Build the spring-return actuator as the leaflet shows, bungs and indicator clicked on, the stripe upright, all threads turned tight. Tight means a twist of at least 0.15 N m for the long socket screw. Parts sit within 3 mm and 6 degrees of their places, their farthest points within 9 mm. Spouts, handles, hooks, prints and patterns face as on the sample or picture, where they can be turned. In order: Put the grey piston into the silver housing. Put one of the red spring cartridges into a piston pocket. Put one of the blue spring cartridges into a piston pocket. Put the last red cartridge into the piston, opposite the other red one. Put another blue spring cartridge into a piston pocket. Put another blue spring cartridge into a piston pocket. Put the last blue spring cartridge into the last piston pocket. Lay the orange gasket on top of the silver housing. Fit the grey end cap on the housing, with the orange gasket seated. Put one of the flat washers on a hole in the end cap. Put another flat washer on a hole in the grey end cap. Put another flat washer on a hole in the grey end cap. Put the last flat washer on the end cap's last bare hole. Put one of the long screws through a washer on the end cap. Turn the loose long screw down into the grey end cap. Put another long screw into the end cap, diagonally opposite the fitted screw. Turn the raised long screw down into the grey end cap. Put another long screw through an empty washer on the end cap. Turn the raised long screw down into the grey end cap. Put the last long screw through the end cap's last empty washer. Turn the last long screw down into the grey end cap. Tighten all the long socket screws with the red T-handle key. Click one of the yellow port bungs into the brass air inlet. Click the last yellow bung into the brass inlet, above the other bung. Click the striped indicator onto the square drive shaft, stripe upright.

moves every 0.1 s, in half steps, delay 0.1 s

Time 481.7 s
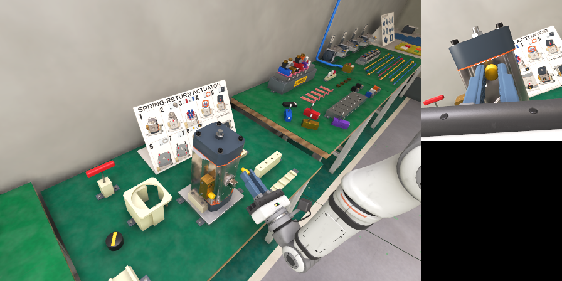C541 R531625360447477582578526557015e572547299

R435560469493486493500
R451536488498490498500
R468518500
R483506506
R496502504500498500500
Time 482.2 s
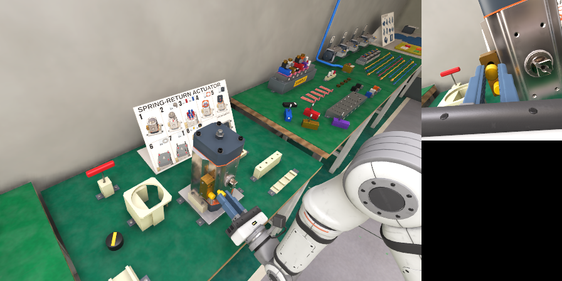C541 R516638353438483577572526564015e560555301

R500500500
hold
R500498500
R493500507
R486500515
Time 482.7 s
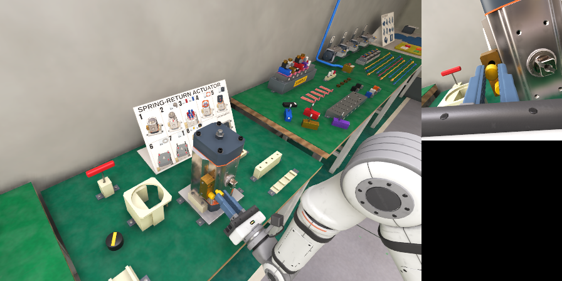C541 R516638354437483576572526565015e560556301

R484500518
R486500517
R489500513
R487500513
R489498511
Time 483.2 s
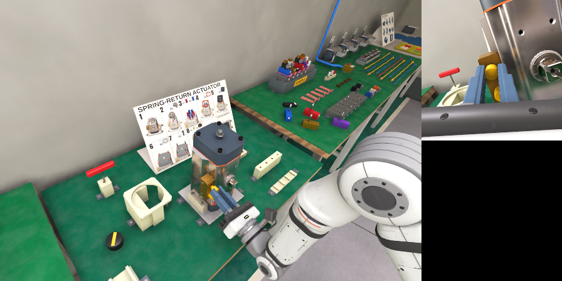C541 R512638358438483576572526565015e560556302

R489500511
R489500513
R491500511
hold
hold
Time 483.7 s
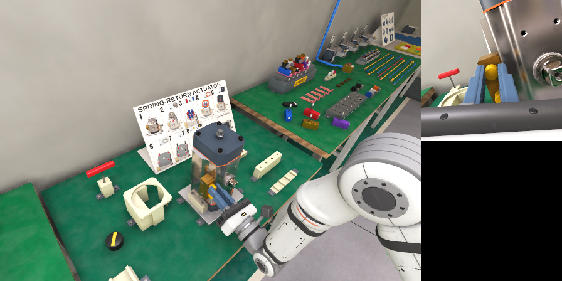C541 R511638359437483576572526565015e560557302

R493500507
R498500504
R500500500
R502500496
hold
hold
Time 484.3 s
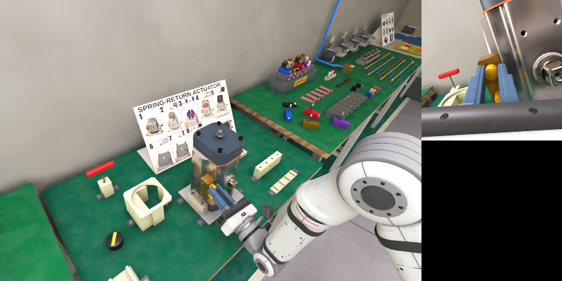C541 R511638359437483576572526565015e560557302

R502500498
R500502500500500500510
hold
hold
hold
hold
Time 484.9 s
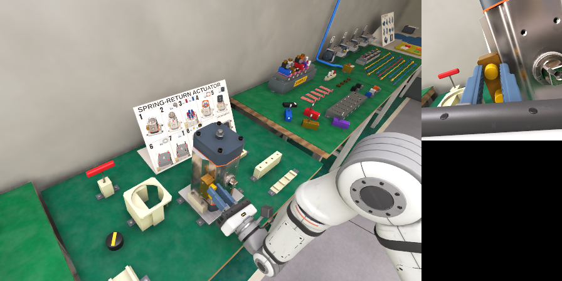C541 R511638359437483576572526565025e560557302

hold
R502498498
R511498487
R521498476498500500500
R528502463491498493500
R527506453481496486540
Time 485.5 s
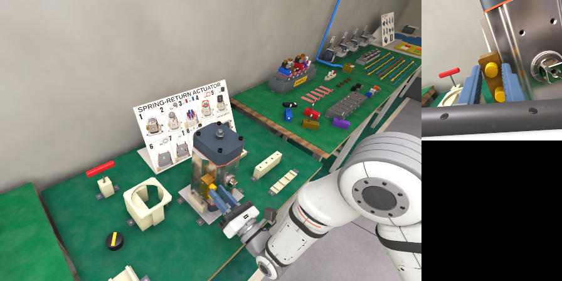C541 R513638357437483576572526565025e560556301

R506504444476490483500
R476500443474486483500
R441498451472482483500
R418498461470480483500
R404498473470482481500
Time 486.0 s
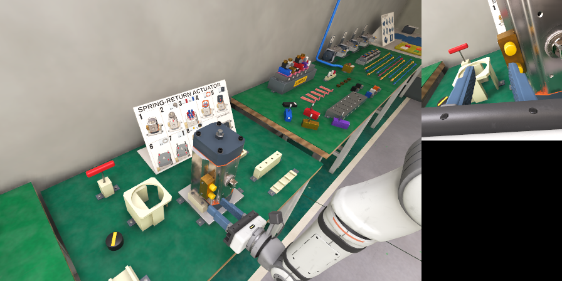C541 R510639344430507571569529566048e568544289

R403498481470484479500
R407498486471484475500
R409500490471486473500
R410502492471488471500
R414504492473488471500
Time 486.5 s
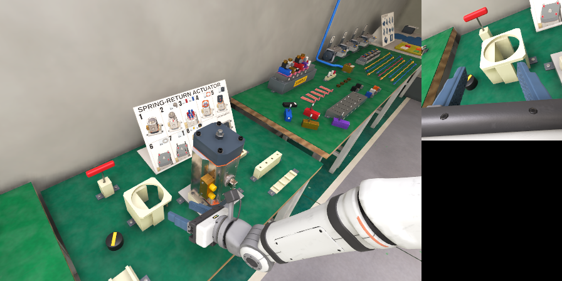C541 R486638340425537555566534567065e572538279

R418504493475490469500
R420508495475492467500
R418512493478492465500
R422516493480492466500
R424522494480494466500
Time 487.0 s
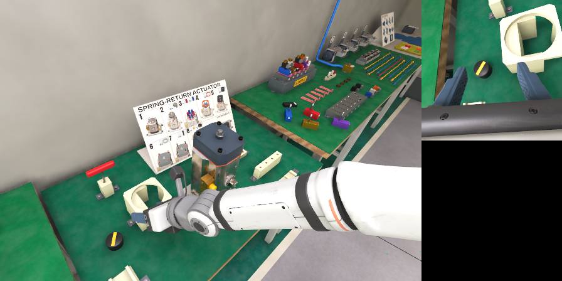C541 R467639338434564539569531565065e565542279

R424530494482496464500
R426542494482498462500
R434550495484498462500
R444564496486500464500
R458572497488502464500
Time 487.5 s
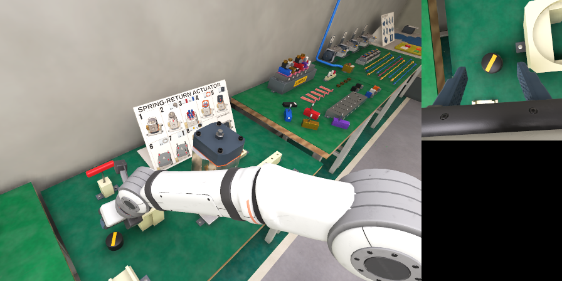C541 R446648337460589523575517564065e545559285

R474576497488504466500
R486568496491504471500
R496552500494502479500
R500534498495502487500
R502516498
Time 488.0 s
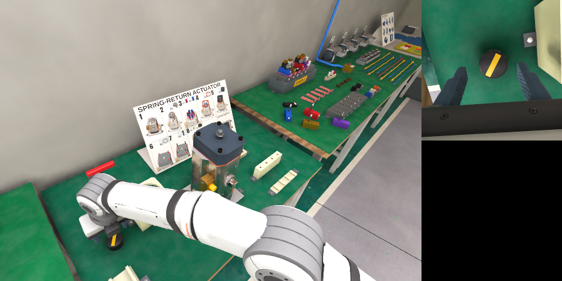C541 R440666336486598515579502561065e529585289

hold
hold
hold
hold
R500512500
R500524500
